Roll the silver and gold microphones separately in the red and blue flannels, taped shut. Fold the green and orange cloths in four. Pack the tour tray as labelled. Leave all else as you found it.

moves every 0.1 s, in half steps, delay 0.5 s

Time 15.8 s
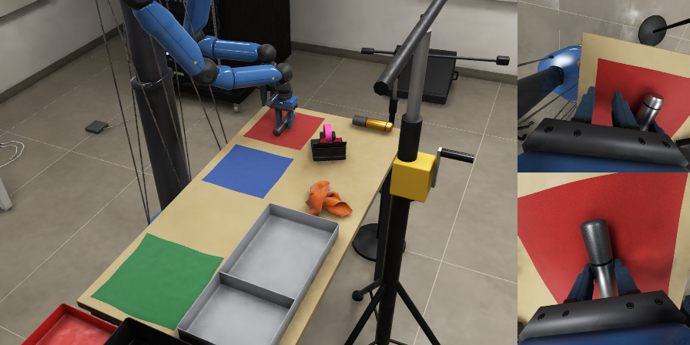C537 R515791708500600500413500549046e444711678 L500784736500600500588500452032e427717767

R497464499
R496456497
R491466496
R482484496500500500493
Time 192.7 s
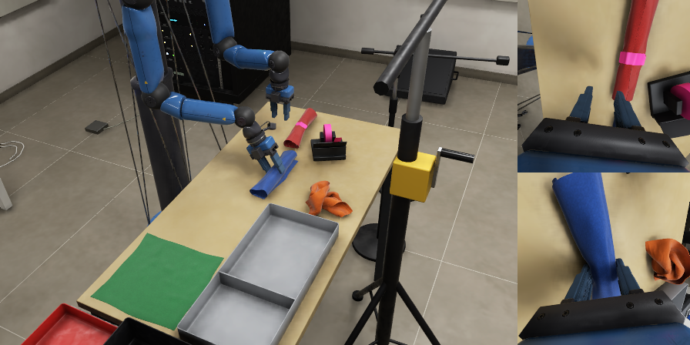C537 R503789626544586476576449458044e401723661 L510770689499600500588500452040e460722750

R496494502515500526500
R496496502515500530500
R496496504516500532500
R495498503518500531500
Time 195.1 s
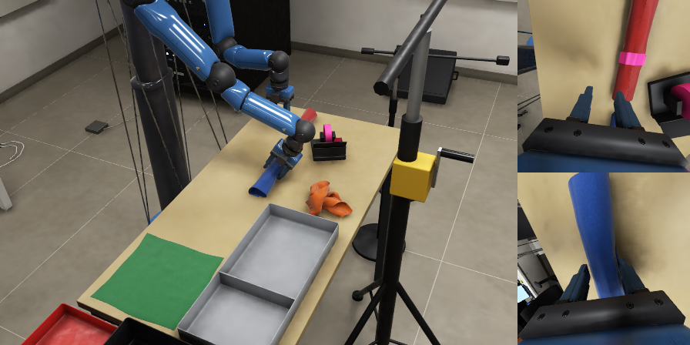C537 R499789629454585525575552459053e461699638 L510770689499600500588500452040e460723750

R496500502490500485500
R496500502488500481500
R498500501490500480500
R500500500494500487500
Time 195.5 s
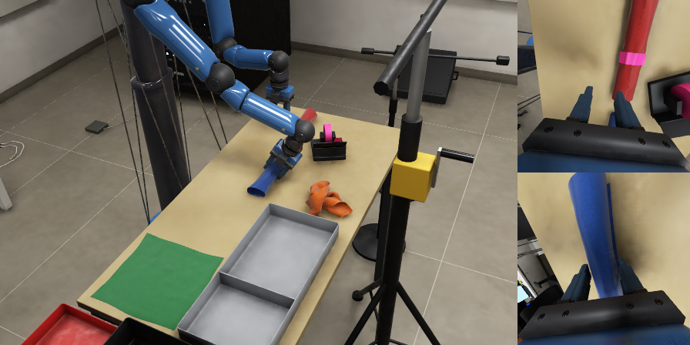C537 R499789629455586525575552459050e460700639 L510770689499600500588500452040e460722750

R500500500
hold
hold
R500502500493500486500
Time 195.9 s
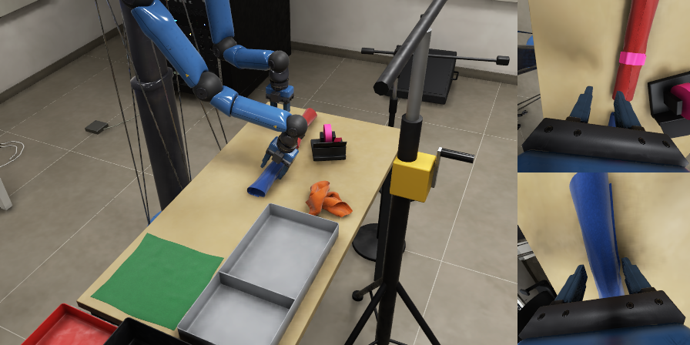C537 R499788629463591520580542456064e448710644 L510770689499600500588500452040e460723750

R498502501486500471500
R495502503482500469500
R498500501482500469500
R500500500482500469500
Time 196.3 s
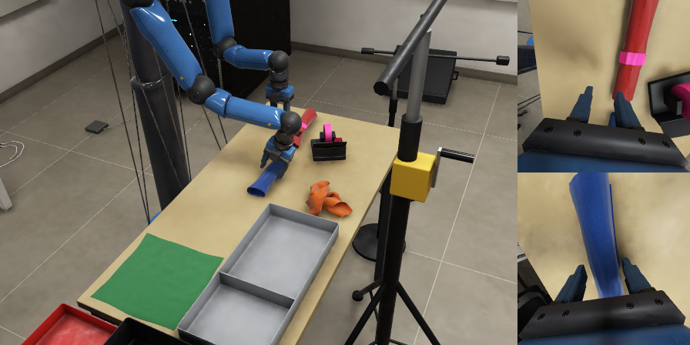C537 R498788629471594516583534455064e443712646 L510770689499600500588500452040e460722750

R502502499483500471500
R502502499485500470500
R502502499484500468500
R500500500482500469500
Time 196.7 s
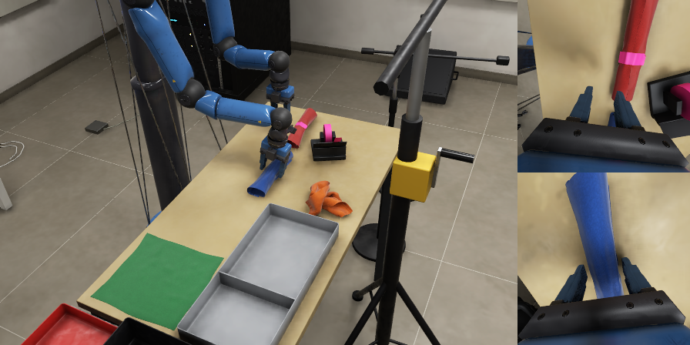C537 R498789629487599507587515452064e432718651 L510770689499600500588501452040e460723750

R500500500483500471490
R502500499487500475500
R502500499490500480481
R504500498491500482500
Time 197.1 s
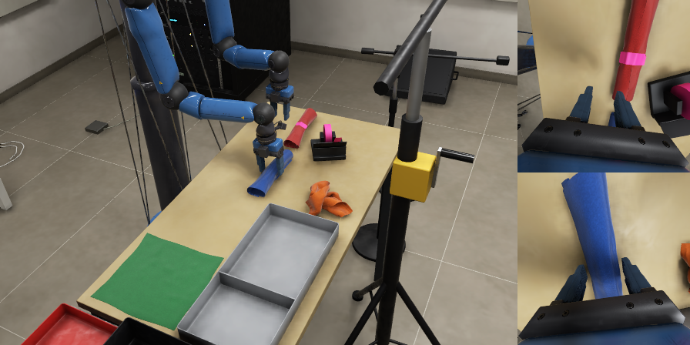C537 R499789629507600496587492452064e417722656 L510770689499600500588500452040e460722750

R504500498492500484490
R502500499492500488490
R502498499495500489500
R502500499496500493500
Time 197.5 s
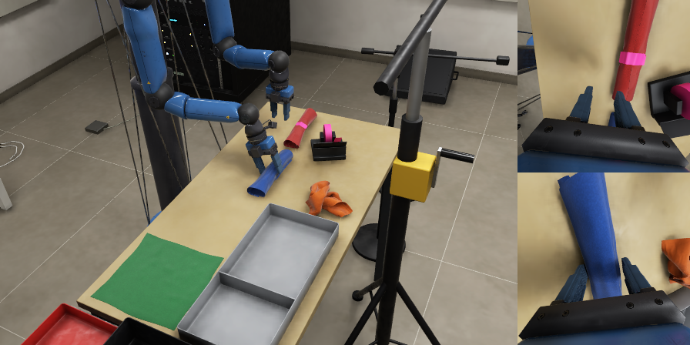C537 R499789629532593483582464455058e404723660 L510770689499600500588500452040e460722750

hold
R502498499503500505504
R500498500507500514500
R500496500511500521500
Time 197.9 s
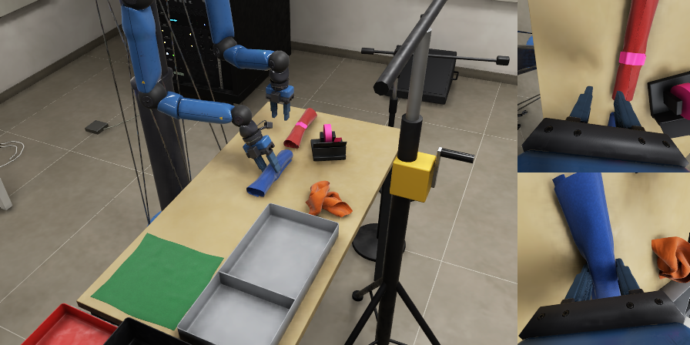C537 R499789629541588478577453457043e399723662 L510770689499600500588500452040e460722750

R500496500515500526500
R498496501517500529500
R498496501518500531500
R498496501516500532500
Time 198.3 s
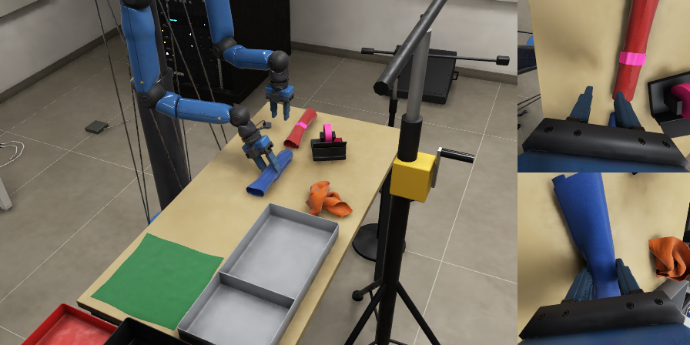C537 R500789629544587476576450458043e398723662 L510770689499600500588500452040e460722750

R498496501516500532500
R498496501518500531500
R498496501518500531500
R498496501518500531500
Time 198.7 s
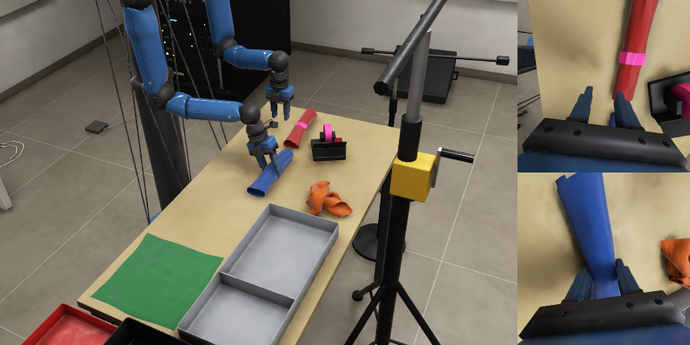C537 R499789629529595485583467454043e408723659 L510770689499600500588500452040e460723750

R498498501516500532500
R498498501517500534500
R499496503519500533500
R498496501518500531500
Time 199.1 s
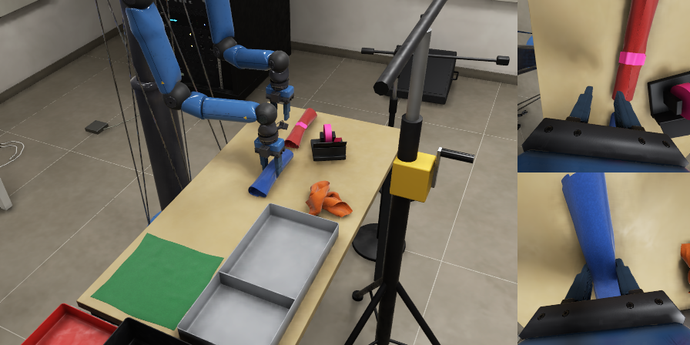C537 R499788629502600499588498452043e423721654 L510770689499600500588500452040e460723750

R498500501514500529500
R500502500512500523500
R498504501511500517510
R495502503507500510507
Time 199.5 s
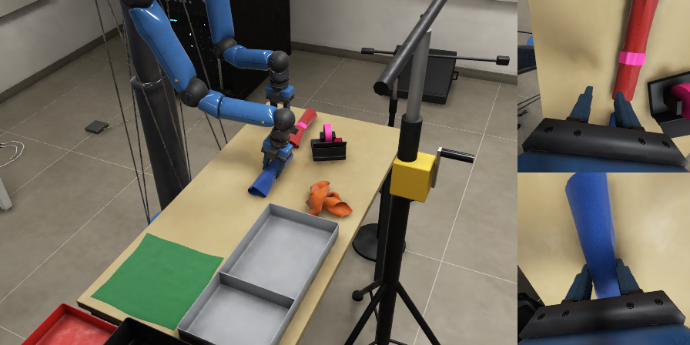C537 R499788629476596513584527454043e439715648 L510770689499600500588500452040e460723750

hold
hold
R498502501498500501507
R500500500496500497500
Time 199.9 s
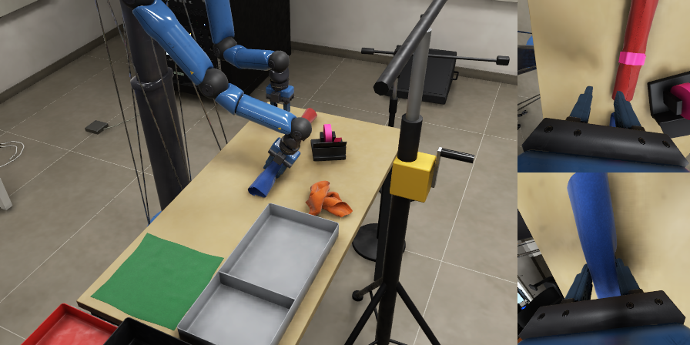C537 R499788629456587524576550458043e457703640 L510770689499600500588500452040e460722750

R500498500496500493514
R498500501495500489500
R500502500493500486500
R498500501490500480500 L502500499
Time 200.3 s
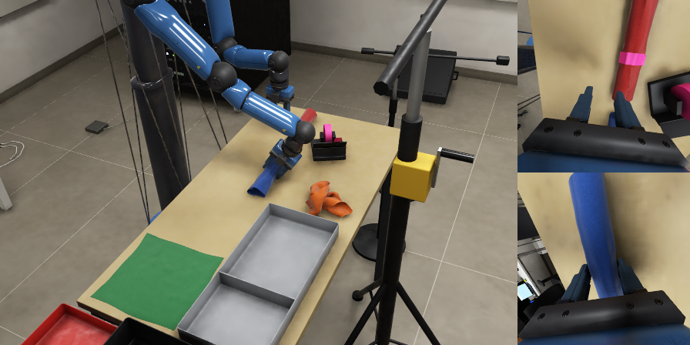C537 R498789629453584527574554460050e462698638 L510770689499600500588501452040e460723750

R498500501487500479500
R496500502491500487500
R498498501497500495500
hold
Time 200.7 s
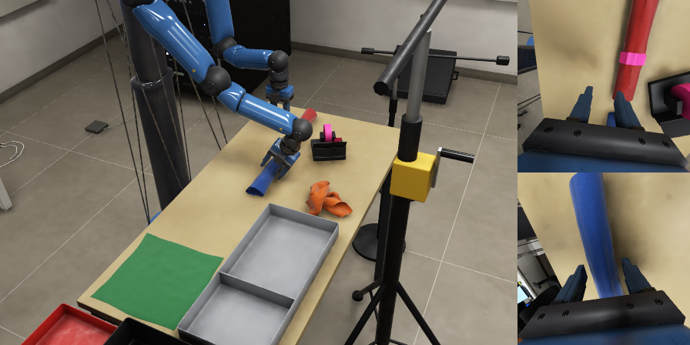C537 R498788629456587524576550458064e456703641 L510770689499600500588500452040e460723750

hold
R500502500
hold
hold
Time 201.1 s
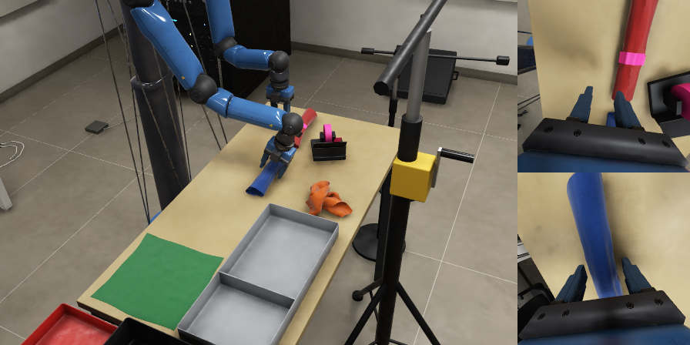C537 R498788629468593517582536455064e444712646 L510770689499600500588501452040e460723750

hold
R498500501
hold
hold
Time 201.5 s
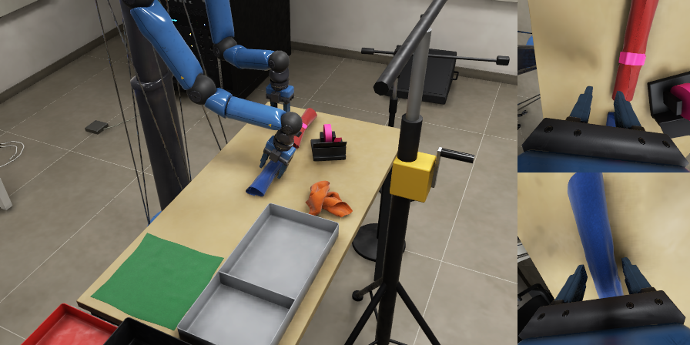C537 R498788629469593517582536455064e444712646 L511770689499600500588500452040e460722750

R500502500493500486500
R500502500486500471500
R496500502481500467500
R498498501481500467500
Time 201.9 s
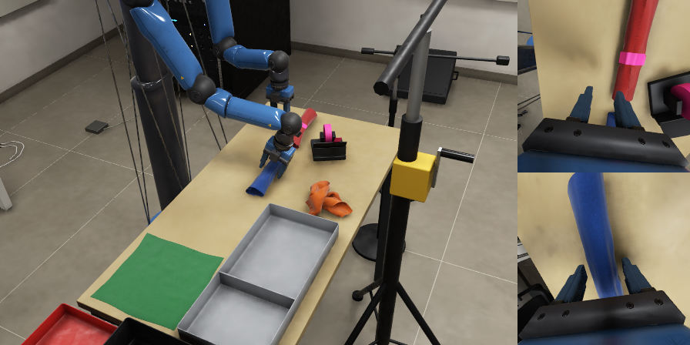C537 R497789630469593517582536455064e444712646 L510770689499600500588500452040e460722750

R500500500482500469500
R502502499482500469500
R502502499484500468500
R502502499484500468500
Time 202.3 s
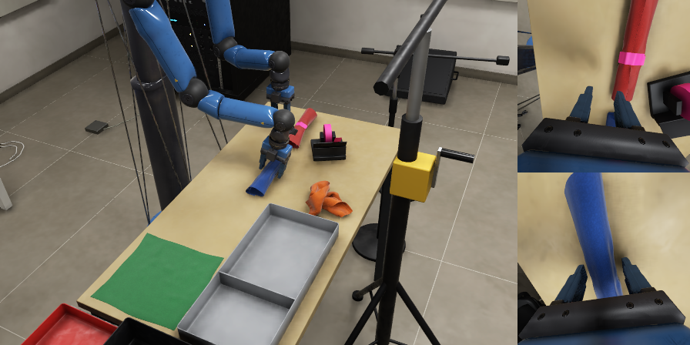C537 R498789629482598510586521453064e436716649 L511770689499600500588501452040e460723750

R502502499481500467500
R500500500482500469490
R500500500487500473500
R502500499490500480481
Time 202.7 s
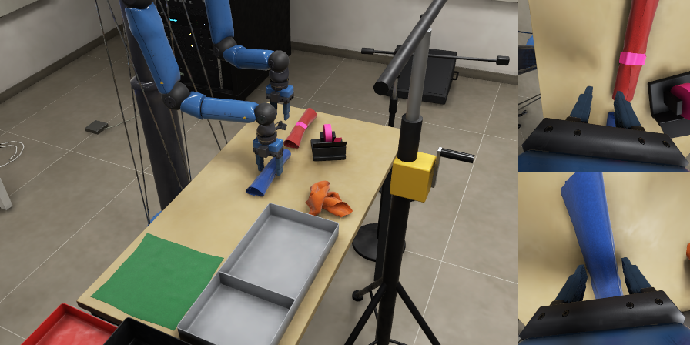C537 R497789630503600498588496452064e420721655 L510770689499600500588500452040e460722750

R504500498492500484500
R504502498492500484475
R504500498491500487500
R502498499493500490500
